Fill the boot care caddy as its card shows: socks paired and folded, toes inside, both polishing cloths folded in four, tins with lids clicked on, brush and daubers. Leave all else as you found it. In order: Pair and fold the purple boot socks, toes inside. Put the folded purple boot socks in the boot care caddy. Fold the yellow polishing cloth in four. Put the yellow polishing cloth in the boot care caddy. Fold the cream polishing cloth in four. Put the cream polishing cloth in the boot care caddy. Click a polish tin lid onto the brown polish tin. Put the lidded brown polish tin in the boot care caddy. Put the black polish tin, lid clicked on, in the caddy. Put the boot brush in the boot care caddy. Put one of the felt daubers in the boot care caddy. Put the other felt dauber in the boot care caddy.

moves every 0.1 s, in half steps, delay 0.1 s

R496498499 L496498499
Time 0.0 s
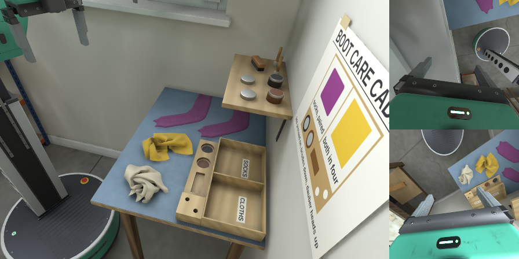C542 R431556369500600500556500583110e391519286 L447568539500600500444500417110e481507453

L513494481498496495500
L541488453494492487500
L558482436493490485500
L560482431491488484500
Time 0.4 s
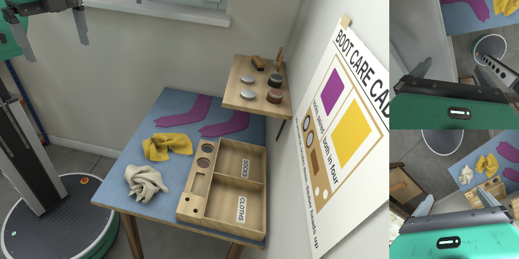C542 R431556369500600500556500583110e391518286 L453566532506600497448501415110e480506449

L560482431492488482500
L561484433492488482500
L560484435490488481500
L560482435490488481500
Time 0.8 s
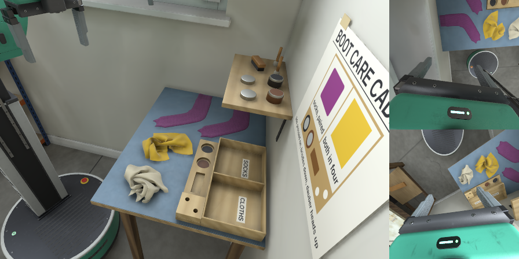C542 R431556368500600500556500583110e391518286 L466563519517598493455502411110e477502434

L559480434492488482500
L559482432491488484500
L561482433491488484500
L560482435492488482500
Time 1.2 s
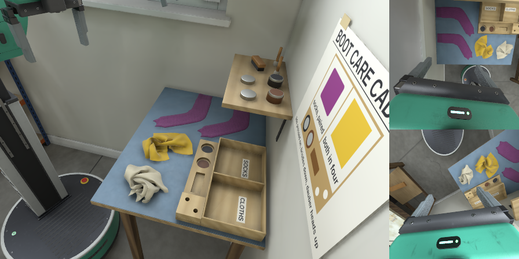C542 R431556369500600500556500583110e391518287 L480560505531594489464501407110e472499419

L542486451495492485500
L514492480
L499496497498500499500
L497498503
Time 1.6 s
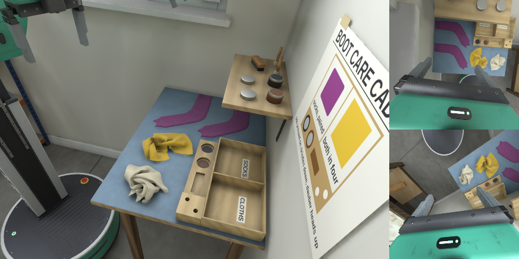C542 R431556368500600500556500583110e391518287 L490558494540591488470501405110e468498410

hold
R495504496500510500500e493486495
R493514489500526500500e485468490
R492520486501534498500e485480488
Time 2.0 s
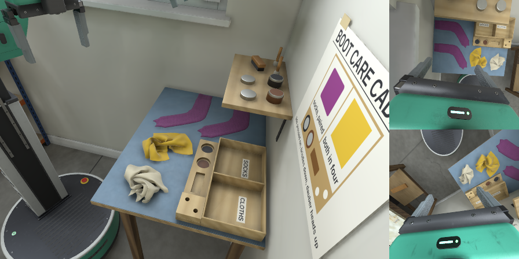C542 R431557368500600500561501579110e391517286 L490558495540591487470500405110e468497410

R492520488501536498500
R493520489500538500500
R493522489500538500500
R492522488500536500500
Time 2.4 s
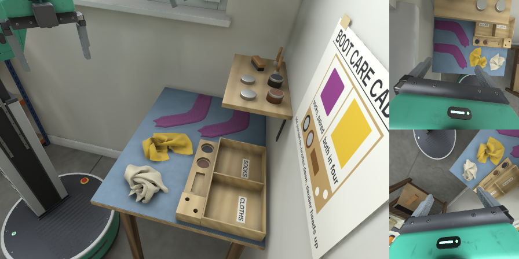C542 R430562366500600500581500559110e388515284 L490558495540591487470500405110e468497410

R492520488500536500500
R492520488498536499500
R492520488498536499500
R493520489500536500500
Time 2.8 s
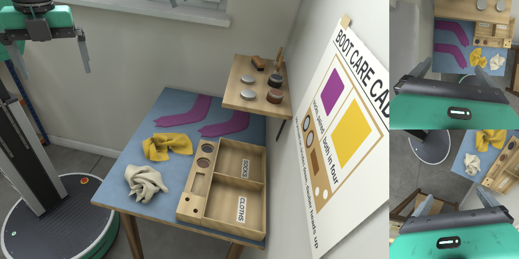C542 R429567363500600499594501534110e386516282 L490558495540591487470500405110e468497410

R493522489500536500500
R492522486500538500500
R492520486501538498500
R492520488501536498500
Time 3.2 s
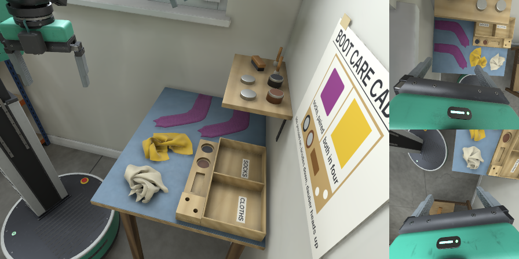C542 R429572360499600499600501505110e385518279 L490558495540591487470500405110e468497410

R491522490500536500500e494502493
R493522489498536499500
R494520487498536499500
R493520489500536500500e492526486
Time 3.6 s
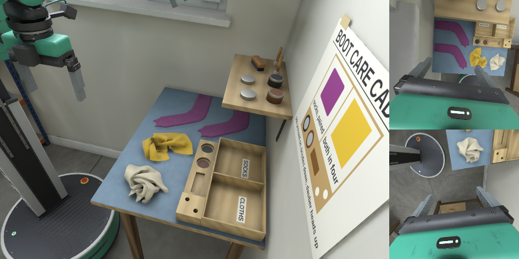C542 R428577358500600499597500477110e383518278 L490558495540591487470500405110e468497410

R492520488500536500500e492530486
R492522486500536500500
R492520488499536497500
R492520488499536497500
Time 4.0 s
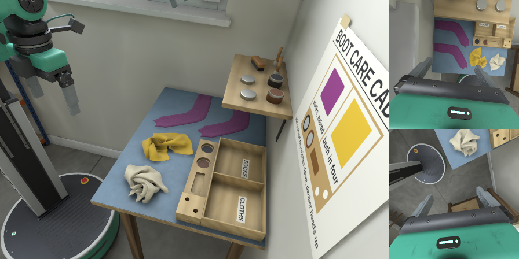C542 R427581356499600499589500454110e382523275 L490558495540591487470500405110e468497410

R493522489500538500500
R493522489500538500500
R493520489500536500500
R492520488498536499500
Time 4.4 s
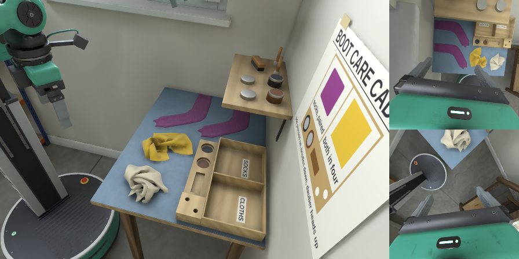C542 R426586353499600499572499430110e380525274 L490558495540591487470500405110e468497410

R492522486499536497500
R492522488501536498500
R492520488500536500500
R493520489498536499500
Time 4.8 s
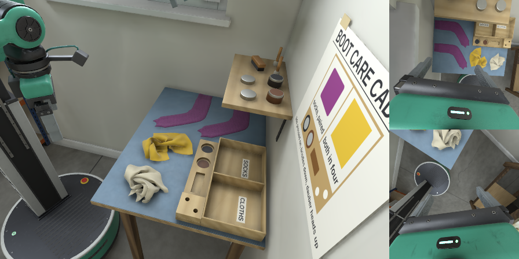C542 R425591351500600498549499413110e378528272 L490558495540591487470500405110e468497410

R493522489498536499500
R493522489501536498500e493508495
R492520488501538498500
R492520486500538500500
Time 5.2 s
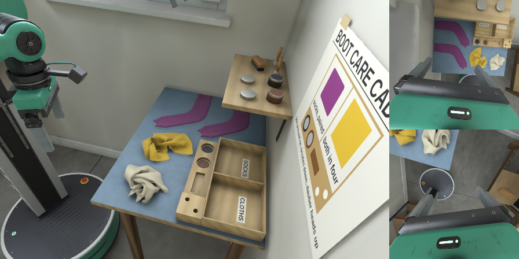C542 R424597348499600498519498402110e377530271 L490558495540591487470500405110e468497410

R492520488500536500500
R493522489499536497500
R493522489499536497500
R492520486500536500500
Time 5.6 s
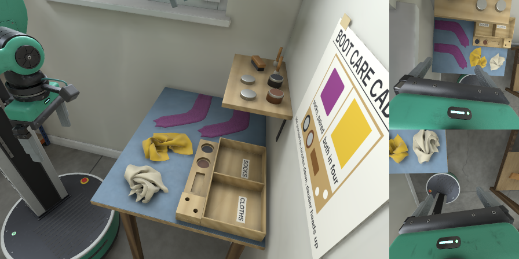C542 R424602346500600498491498400110e375533269 L490558495540591487470500405110e468497410

R492520486500536500500
R493522489498536499500
R493522489499536497500
R493520489499538497500
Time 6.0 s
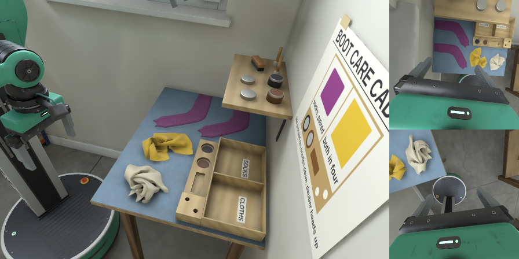C542 R423607343499600498463497407110e373537268 L490558495540591487470500405110e468497410

R492520488500538500500
R492522486500536500500e491510495
R492522488499536497488
R493520489499536497500
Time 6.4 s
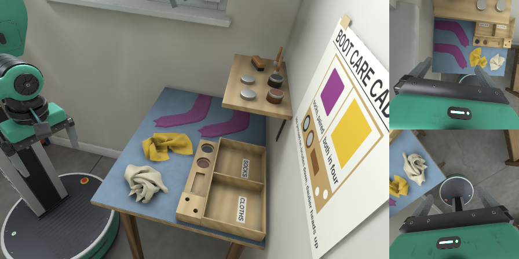C542 R422612340499600498438497421110e371540266 L490558495540591487470500405110e468497410

R493520489500536500484
R493522489500536500500
R493522489499536497488
R493520489499536497500
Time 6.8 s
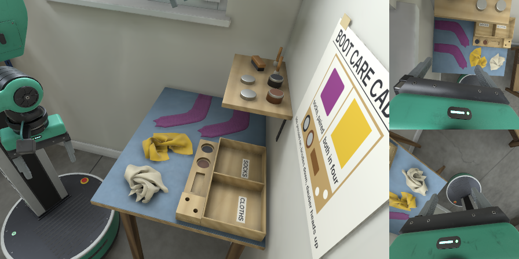C542 R421617338499600498419498442076e369544265 L490558495540591487470500405110e468497410

R492520488499536497488
R492522488498538499500
R493522489500538500488
R494520487501536498500e489512496
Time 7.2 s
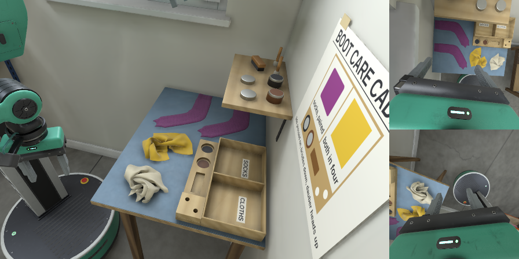C542 R420622335499600497405498468052e366548264 L490558495540591487470500405110e468497410

R494522487499536497488
R493522489499536497500
R493520491501536498500
R495514492500526500500
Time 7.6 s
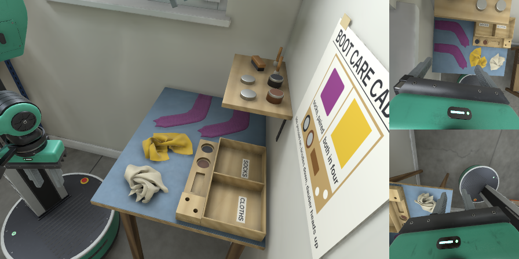C542 R419627333499600497400499492038e364552263 L490558495540591487470500405110e468497410

R495506496500512500500
hold
hold
hold
hold
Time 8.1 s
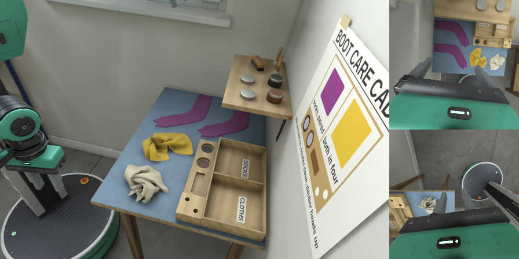C542 R419629332499600497400499504038e362554263 L490558495540591487470500405110e468497410

hold
R496496500
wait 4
L496498505503500499500
L494498511504500500500
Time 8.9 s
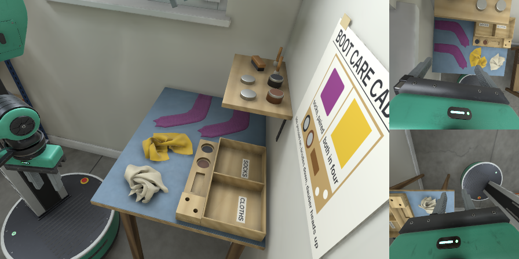C542 R419629332499600497400499504038e362554263 L490558495540591487470500405110e468497410

L491496518506500500500e509520499
L490496526511500500500e513530500
L490496533515500501500e513536500
L488494538517500500500e515540501
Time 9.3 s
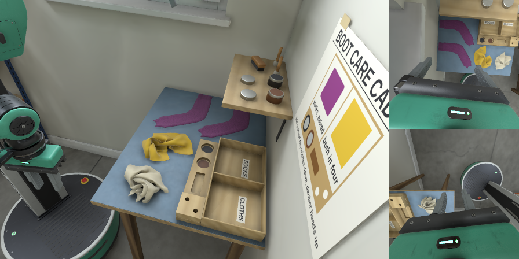C542 R419629332499600497400499504038e362553263 L488557499540592494470506405110e470501411

L485490541521500501500e516546504
L483488547525500503500e518556504
R496500499 L481484551527502502500e519562507
L480478554531502503500e517566511
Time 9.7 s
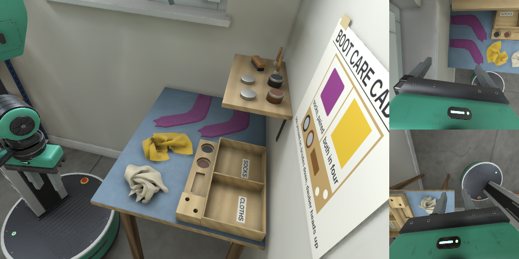C542 R419629332499600497400499504038e362553263 L486555509538592509469522407110e474510413

L479472556535504504500e516570514
L479466556536506507500e516576519
L480458554540506508500e514584520
Re500502500 L480450552543508510500e511590523
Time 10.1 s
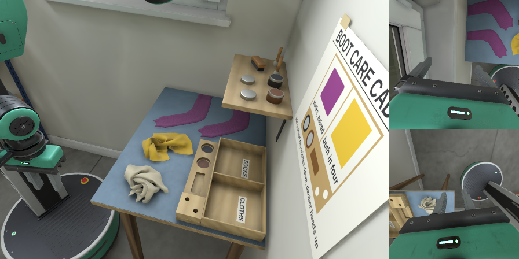C542 R419629332499600497400499504038e362554263 L482549522535588532464544417110e478525417

L483442545547510511500e507596528
L487436540548512514500e503596531
L493430531551514517500e498594535
L499424521552516520500e494598540
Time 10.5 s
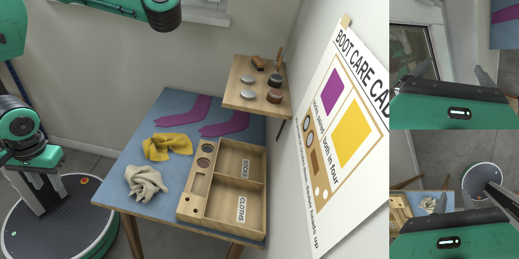C542 R419629332499600497400499504038e362554263 L479536531530575559452565441110e480545425

L504422506555518525500e487600546
L513420494556520527500e482600553
L522422481558522528500e477596557
L532426467558522532500e471594562
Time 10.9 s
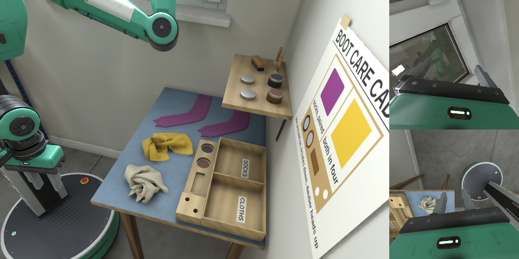C542 R419629332499600497400499504038e362554263 L482519532528551582433571479110e478565436

L540434451561524538500e465588566
L547446436560524539500e460582568
L554458424561526542500e456576573
L560474413561526544500e452568576
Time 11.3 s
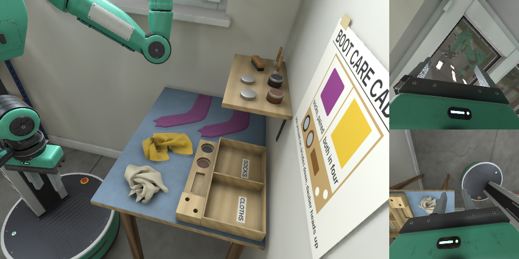C542 R419629332499600497400499504038e362554263 L492505520533519592415547521110e470584451

L565492407561526548500e449558579
L567510401562526551500e448548583
L568530397561526553500e446538587
L567550395563526555500e446528587
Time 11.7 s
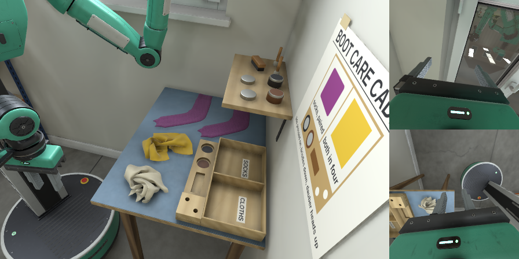C542 R419629332499600497400499504038e362554263 L507506498549492587413496549110e459597469

L564568398564524558500e448516587
L560586403563524560500e453506587
L552604411562522562500e454496583
L544618422563520560500e455488579
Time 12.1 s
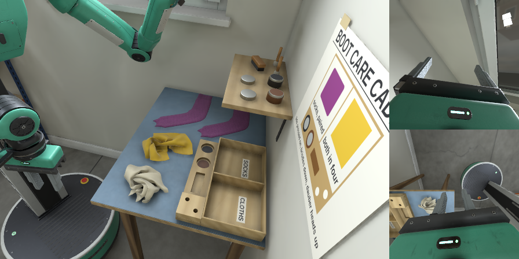C542 R419629332499600497400499504038e362554263 L522523476570481569438436546110e448601489

L531630433562520557500e459482576
L520638446558518556500e463480570
L509638459555516553500e469476561
L499636470554514550500e472474553
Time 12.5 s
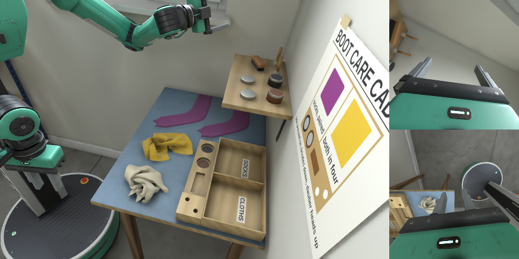C542 R419629332499600497400499504038e362554263 L529549463584486552474405517110e438597506

L490634481551512547500e474474548
L482628491547512541500e478472543
L475618499542512537500e480474537
L472608507538510535500e484476532
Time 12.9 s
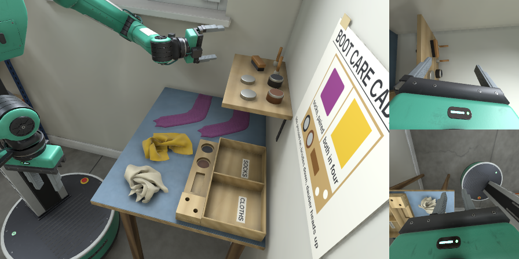C542 R419629332499600497400499504038e362554263 L527583459592500539511404474110e432591517

L471596510535508532500e488476527
L470586512530508528500e490478522
L470574512527508525500
L472562513522506521500
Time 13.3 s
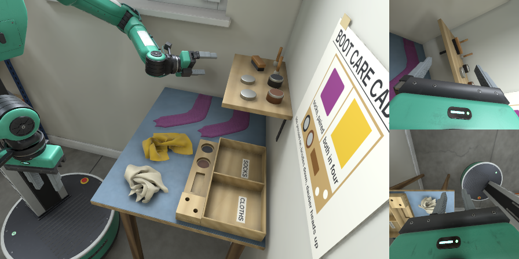C542 R419629332499600497400499504038e362554263 L522602461593511535528417452110e428585524

L476548512518506515500
L479536511515504512500
L484524509510502508500
L490510505504502506500
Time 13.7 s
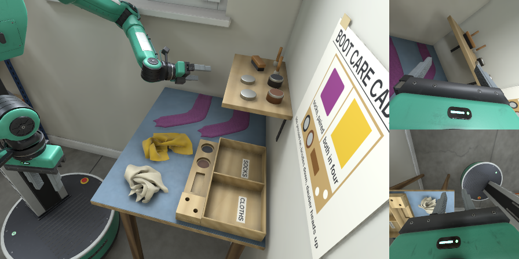C542 R419629332499600497400499504038e362554263 L516615464593518533536430438110e426582527

L495502502501500503500
hold
hold
hold
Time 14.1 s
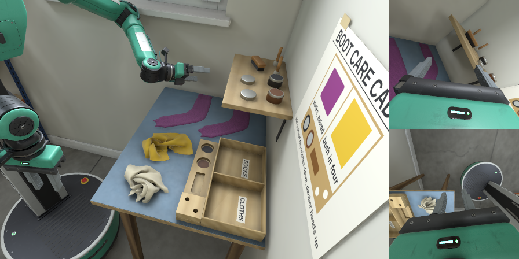C542 R419629332499600497400499504038e362554263 L516616464592519533537432437110e426582528

Le491516497
Le467542490
Le449562483
Le443568477
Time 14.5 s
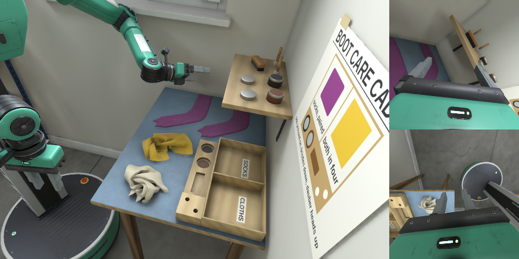C542 R419629332499600497400499504038e362554263 L516616464592520533537432437110e423586527

Le441568469
L497498497e441568463
Le439568456
Le442566451
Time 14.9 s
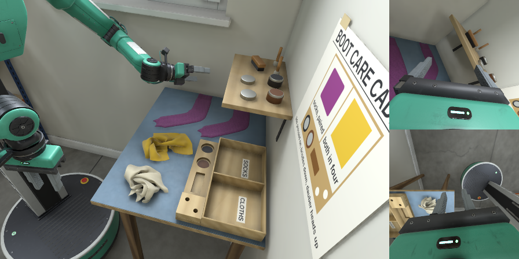C542 R419629332499600497400499504038e362554263 L516616464592520533537432437110e410600521

L496498500e444562445
Le446558439
Le449556432
L496498499e453552427
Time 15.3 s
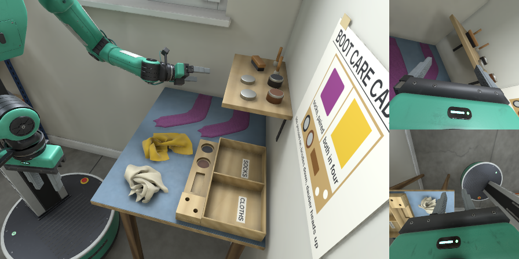C542 R419629332499600497400499504038e362554263 L516616464592520533537432437110e397614509

Le456548424
L496498499e460544419
Le463540416
L496498499500502500500e473528428
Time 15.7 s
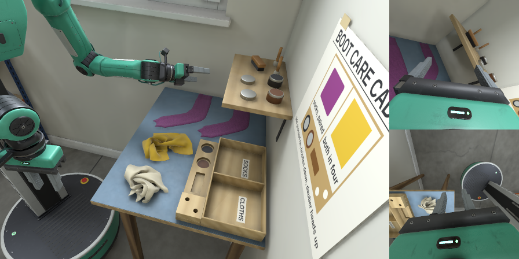C542 R419629332499600497400499504038e362554263 L516616464592519533537432437110e386625492

Le487514461
R497498501
hold
hold
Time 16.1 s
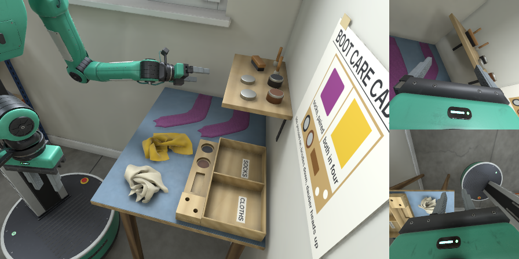C542 R419629332499600497400499504038e362554263 L516616464593519532536432437110e382628483

hold
L501482498507504488500
L502466494515510476500
L505466487519516473500
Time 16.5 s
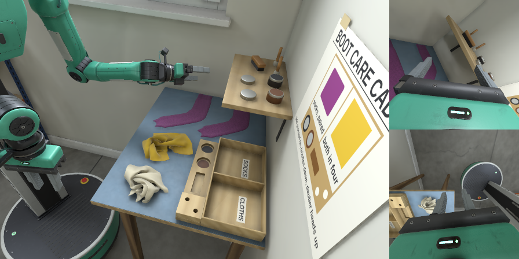C542 R419629332499600497400499504038e362554263 L516613464594512531531432433110e382628483

L506472479518520475500
L505480470518524479500
L503484463517528483500
L500488455516530485500
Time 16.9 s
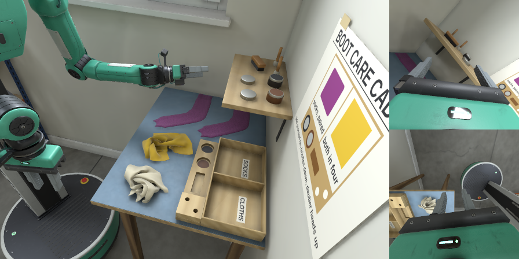C542 R419629332499600497400499504038e362554263 L518608459598494518511438422110e380627487

L497494452515530488500
L494498447514532492500e501494513
L490502445513534494500e502494511
L487504444512534496500
